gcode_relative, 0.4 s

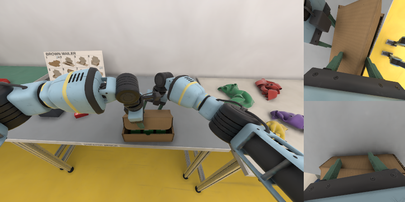R 632 4 59, -4 30 -95, 1 -95 -31, 80. L 506 45 131, 22 -13 -97, -97 -4 -22, 67. Base. Head 0 42. Camera 198 0 517, 74 0 -67, 0 -100 0

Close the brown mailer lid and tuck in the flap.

T2 G91 G1 X-2.6 Y-0.4 Z-11.6 A0.0 B-3.4 C0.3 S65.9
